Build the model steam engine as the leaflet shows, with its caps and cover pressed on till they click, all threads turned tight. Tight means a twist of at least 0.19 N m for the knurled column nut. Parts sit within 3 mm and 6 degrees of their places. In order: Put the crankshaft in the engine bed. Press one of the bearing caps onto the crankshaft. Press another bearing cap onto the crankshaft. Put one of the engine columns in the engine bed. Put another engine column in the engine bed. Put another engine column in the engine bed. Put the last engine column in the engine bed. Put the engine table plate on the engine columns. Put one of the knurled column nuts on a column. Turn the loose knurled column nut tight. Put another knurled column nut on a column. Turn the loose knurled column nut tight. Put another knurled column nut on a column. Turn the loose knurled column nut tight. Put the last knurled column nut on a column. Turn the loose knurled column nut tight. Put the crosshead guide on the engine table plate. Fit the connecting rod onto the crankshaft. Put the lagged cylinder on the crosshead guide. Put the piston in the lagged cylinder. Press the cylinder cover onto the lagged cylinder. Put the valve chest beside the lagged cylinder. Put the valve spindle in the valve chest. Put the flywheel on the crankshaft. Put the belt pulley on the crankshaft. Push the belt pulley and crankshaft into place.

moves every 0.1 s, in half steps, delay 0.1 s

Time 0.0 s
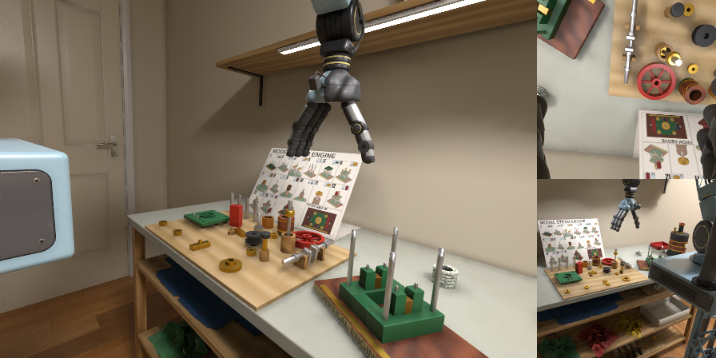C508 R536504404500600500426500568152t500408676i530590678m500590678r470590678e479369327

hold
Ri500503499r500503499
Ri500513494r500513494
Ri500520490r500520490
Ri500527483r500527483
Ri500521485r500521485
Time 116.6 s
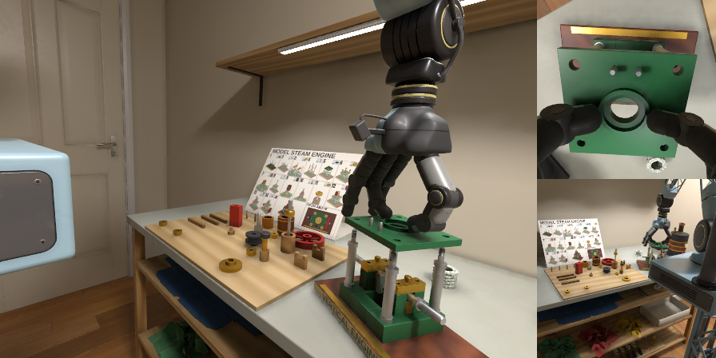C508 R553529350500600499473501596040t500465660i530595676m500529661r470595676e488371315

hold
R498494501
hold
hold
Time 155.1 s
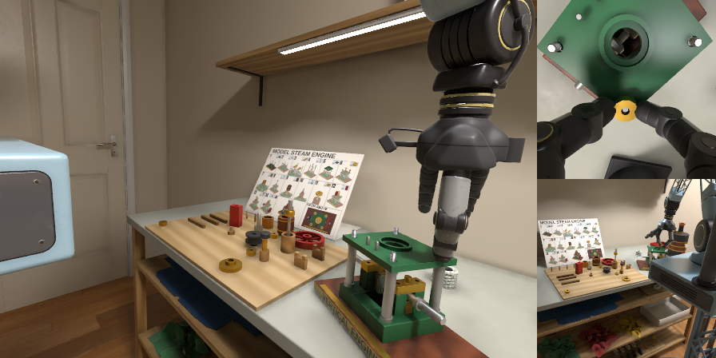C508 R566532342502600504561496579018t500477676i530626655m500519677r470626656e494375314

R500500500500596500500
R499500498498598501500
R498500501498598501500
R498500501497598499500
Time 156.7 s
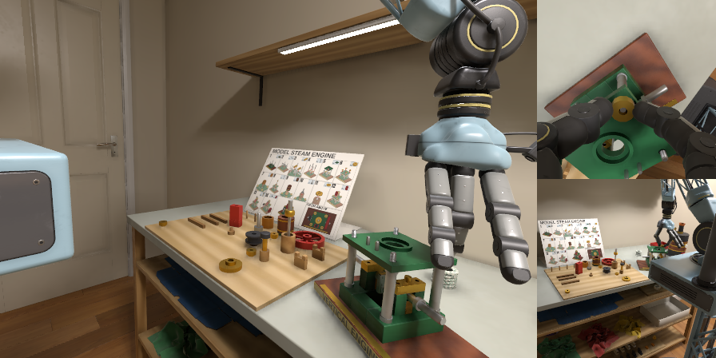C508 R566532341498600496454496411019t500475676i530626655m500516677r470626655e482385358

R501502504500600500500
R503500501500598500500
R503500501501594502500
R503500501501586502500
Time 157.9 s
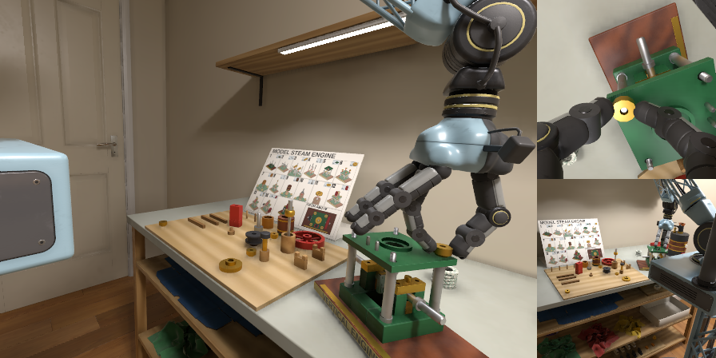C508 R566532341496600500401496513019t500475676i530626655m500517677r470626655e480396373

R502496499500438500500
R501496497500416500500t500499500
R500498500500406500500t500498500m500500499
R500500500500402500500t500496499m500502499
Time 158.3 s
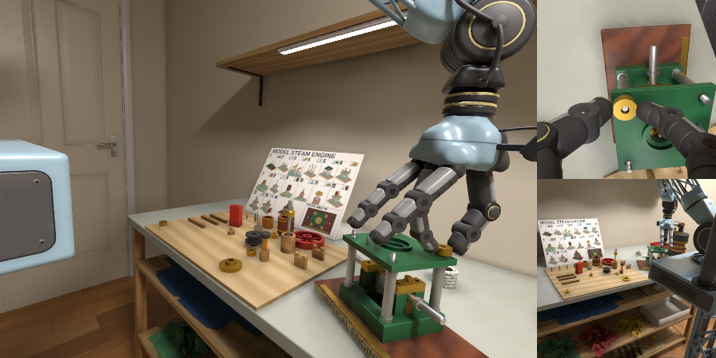C508 R566532341496600499404496474023t500474676i530626655m500520678r470626655e481392368

R500500500500400500500m500502499
R500500500500400500500t500498500m500502500
R500500500500400500500t500500501i500499501m500504501
R500500500500400500500t500501500r500499501
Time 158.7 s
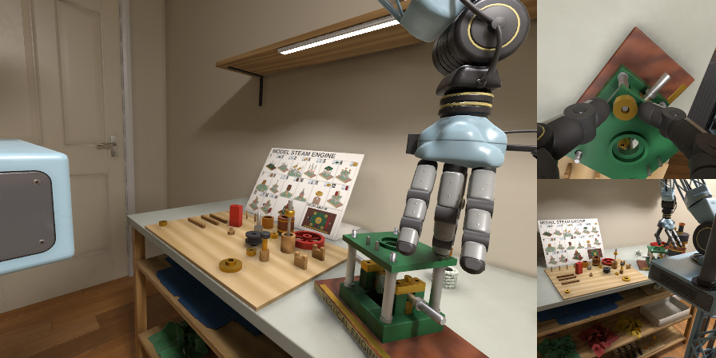C508 R566532341498600496447495416028t500471675i530626655m500522677r470626655e482386359

R500498500502402499500t500501500m500503501
R497500499502402499500
R499500498500402500500
R500498500500402500500
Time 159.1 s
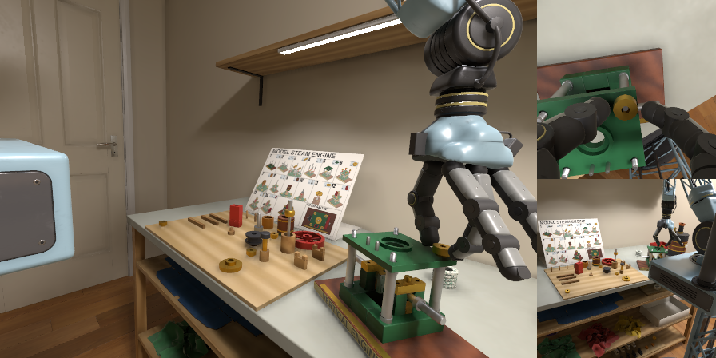C508 R566532341501600496518496402031t500471676i530625656m500525678r470625656e484380349

R501498502500400500500
R500498500500400500500
R500500500502402499500
R499500498503402501500
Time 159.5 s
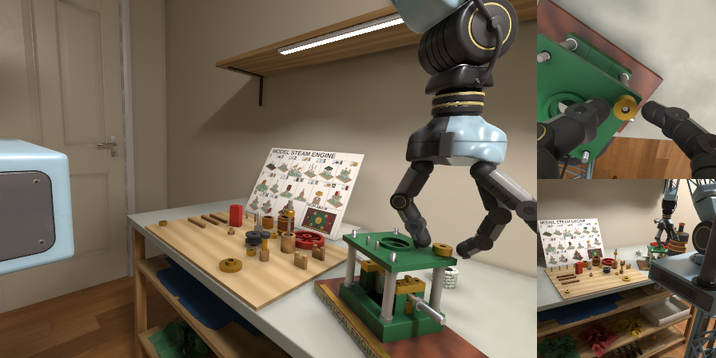C508 R566532342504600497580495440031t500471676i530625656m500525678r470625656e486377338

R499500498500402500500
R500500500500402500500
R501500502500404500500
R502498499500406500500
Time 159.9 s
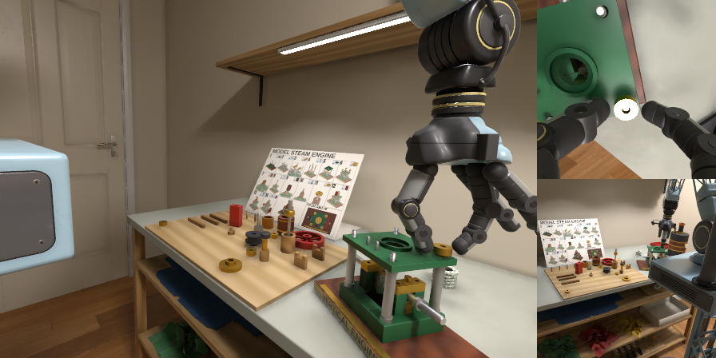C508 R566532342504600500599496510031t500471676i530625656m500525678r470625656e489375327

R499498498503406501500
R499498498503404501500
R499500498500404500500
R500500500500402500500
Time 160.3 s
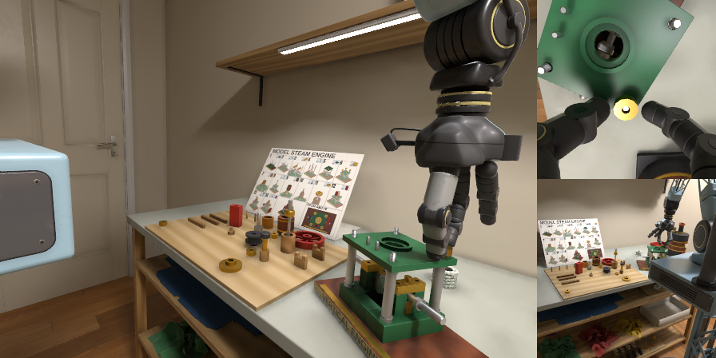C508 R566532342503600503568496573031t500471676i530625656m500525678r470625656e493374316

R501500502500400500500
R502500499501402502500
R500502500501402502500
R498502501500400500500
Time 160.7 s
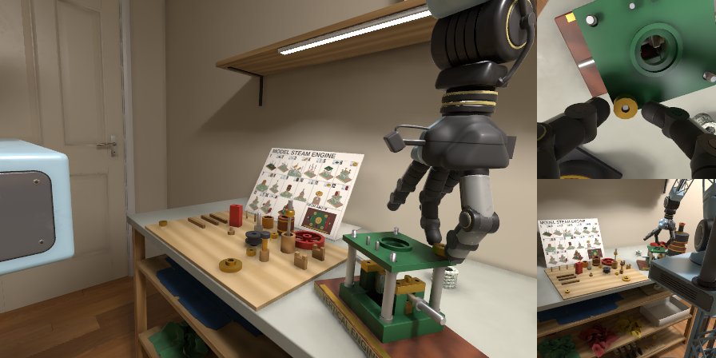C508 R566532342500600504502496600031t500471676i530625656m500525678r470625656e497375306

R499500498502400499500
R500498500502400499500
R500500500500398500500
R500500500500396500500
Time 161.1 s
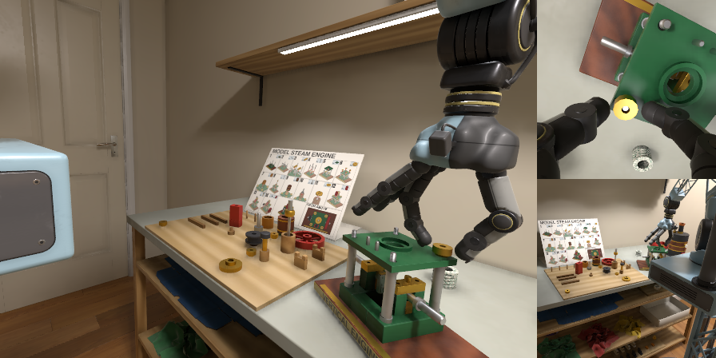C508 R566532342497600503433496574031t500471676i530625656m500525678r470625656e501378297

R500500500500396500500
R500500500500398500500
R501500502500398500500
R500502500500404500500
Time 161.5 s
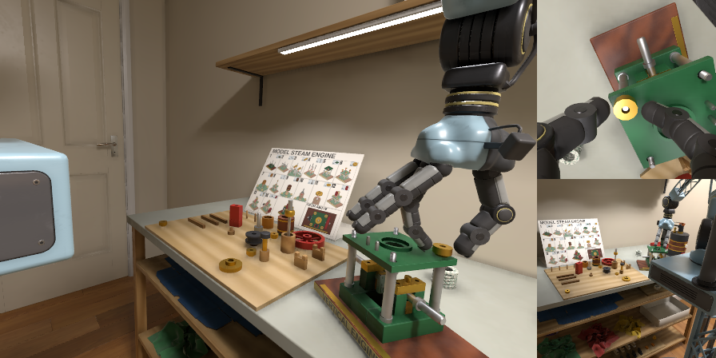C508 R566532342496600501400496506031t500471676i530625656m500525678r470625656e505382288

R500504500500416500500
R500504500500444500500
R500502500500476500500
hold
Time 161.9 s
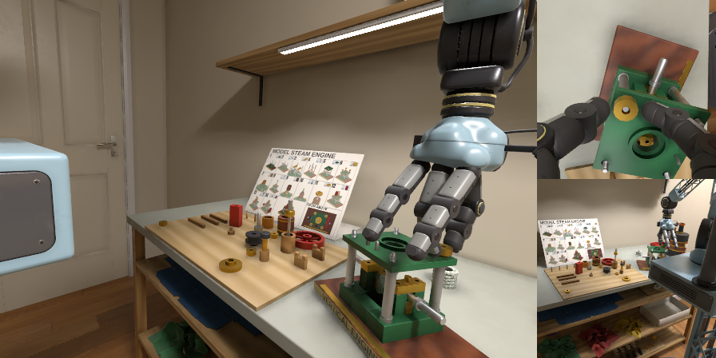C508 R566532342496600498415496448031t500471676i530625656m500525678r470625656e508385282

hold
Rt500502500i500501499m500499500r500501499
Rt500506500m500481495
hold
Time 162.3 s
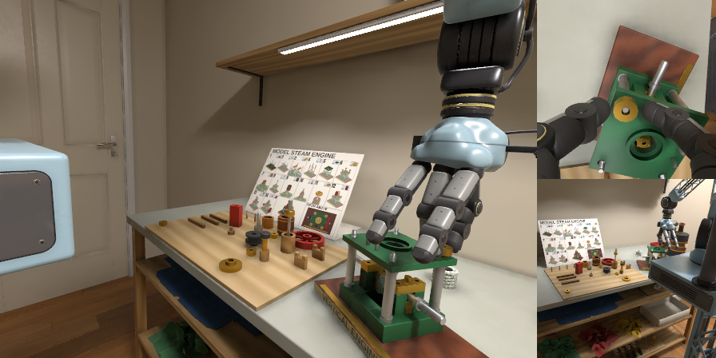C508 R566532342496600498416496446029t500472676i530626656m500524678r470625656e508385282

Rm500482494
Rt500505499m500480491
Rt500507499m500480491
Rt500510498
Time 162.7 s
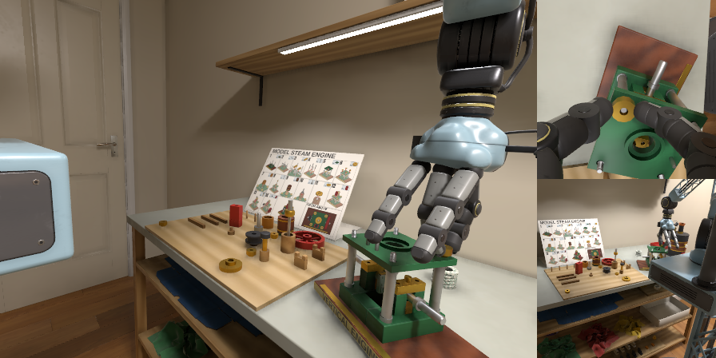C508 R566532341496600498416496446020t500474676i530626656m500517676r470626656e508385282

Rt500513497
Rt500515496
Rt500516495
R501500502
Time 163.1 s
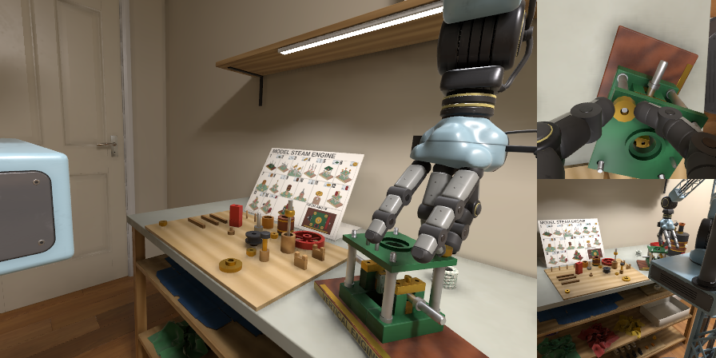C508 R566532341496600498416496446019t500476677i530626656m500518677r470626656e508385282

hold
hold
R501500502500530500500
R501500502500564500500
R501500502500588500500
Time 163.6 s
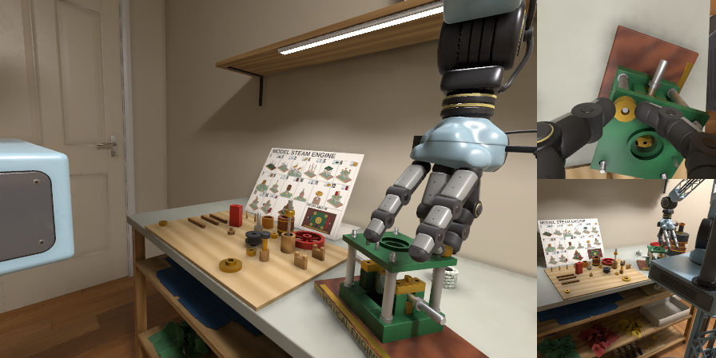C508 R566532342496600498412496453018t500477677i530626656m500518677r470626655e508385283

R501500502500600500500
R501500502500606500500
R500500500500606500500
R500500500500606500500
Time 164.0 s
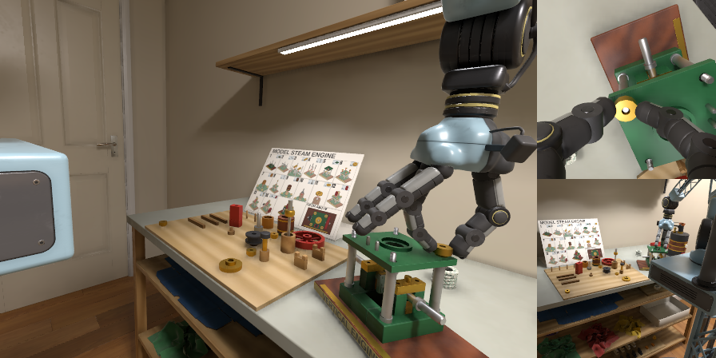C508 R566532342496600501402496522018t500477677i530626655m500519677r470626655e504381290

R500498500500606500500
R501498502500604500500
R500498500500602500500
R500498500500602500500
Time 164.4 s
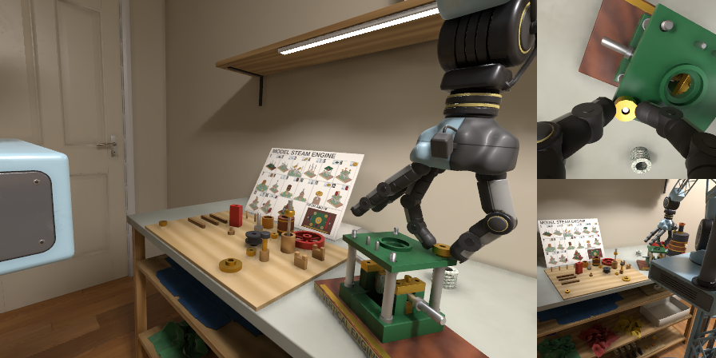C508 R566532342497600504447495584018t500477677i530626655m500519677r470626655e500378299

R502498499500600500500
R502498499500600500500
R500498500500600500500
R500498500498598501500
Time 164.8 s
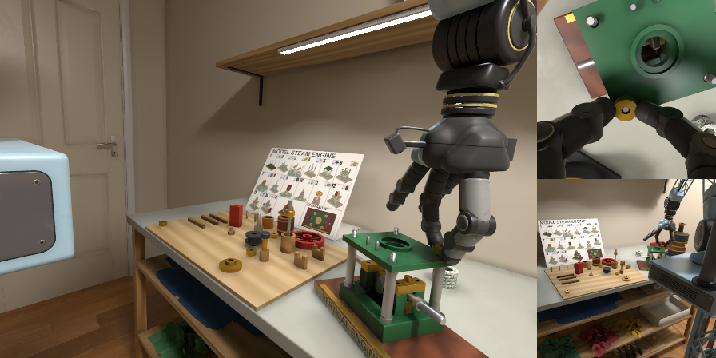C508 R566532342500600505519495598018t500477677i530626655m500519677r470626655e496375308

R500498500498596501500
R500500500498596501500
R500500500499596498500
R500500500499596498500
